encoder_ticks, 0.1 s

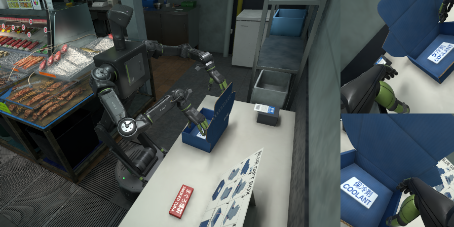R joints 57 27 -64 104 29 -89 64, 527 -81 117, 0 1 -100, 100 -4 0, 80, tips 15 -1 124, 21 94 125, 4 94 125, -12 95 122, -27 94 107. L joints 53 60 -51 109 59 -67 26, 510 265 153, -1 1 -100, -96 30 1, 86, tips 15 4 125, 21 -98 126, 4 -97 125, -13 -98 121, -27 -97 106. Torso joints 439. Base. Camera 849 -871 870, -42 68 -60, 88 48 -7
2694,2356,1324,3230,2375,1031,2778,80,15,-1,124,21,94,125,4,94,125,-12,95,122,-27,94,107,2647,2729,1465,3290,2719,1282,2345,86,15,4,125,21,-98,126,4,-97,125,-13,-98,121,-27,-97,106,439,0,0,2048

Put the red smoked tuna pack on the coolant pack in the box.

2676,2448,1361,3264,2423,1070,2724,80,15,-1,124,21,94,125,4,94,125,-12,95,122,-27,96,107,2647,2730,1465,3289,2719,1283,2344,86,15,4,125,21,-98,126,4,-98,125,-13,-98,121,-28,-98,106,439,0,0,2048
